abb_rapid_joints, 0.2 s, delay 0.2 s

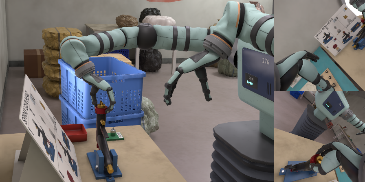R joints 93 42 -84 51 -88 121 26, 546 -161 976, 0 1 -100, -78 63 0, 29, tips 19 19 104, 21 60 105, 4 62 105. L joints 83 80 -44 135 115 -113 111, 419 200 1111, 0 0 -100, -100 0 0, 81, tips 13 10 103, 18 -89 104, 3 -89 105. Torso joints 239. Base. Camera 762 948 1350, -27 -92 -27, -96 27 4
T_ROB_R: MoveAbsJ [93.5,41.6,-83.6,51.2,-87.9,121.0,25.8], vmax, fine, tool0;
T_ROB_R: g_MoveTo 29.2;
T_ROB_R: Set_thumb [18.9,19.0,104.0];
T_ROB_R: Set_index [20.9,59.8,104.9];
T_ROB_R: Set_middle [4.0,61.8,104.7];
T_ROB_L: MoveAbsJ [82.9,79.5,-44.0,135.4,114.5,-112.6,111.4], vmax, fine, tool0;
T_ROB_L: g_MoveTo 80.6;
T_ROB_L: Set_thumb [12.7,10.3,103.3];
T_ROB_L: Set_index [17.8,-89.0,104.3];
T_ROB_L: Set_middle [3.4,-89.5,105.3];
Set_torso [239.1];
Set_base [0.0,0.0,0.0];

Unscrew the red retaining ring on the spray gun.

T_ROB_R: MoveAbsJ [105.0,26.4,-110.5,38.5,-102.4,145.1,-40.8], vmax, fine, tool0;
T_ROB_R: g_MoveTo 14.9;
T_ROB_R: Set_thumb [13.6,52.0,89.8];
T_ROB_R: Set_index [17.8,42.2,99.7];
T_ROB_R: Set_middle [4.5,45.2,98.4];
T_ROB_L: MoveAbsJ [82.7,79.8,-43.8,135.5,114.6,-112.3,111.2], vmax, fine, tool0;
Set_base [0.0,-0.1,0.0];
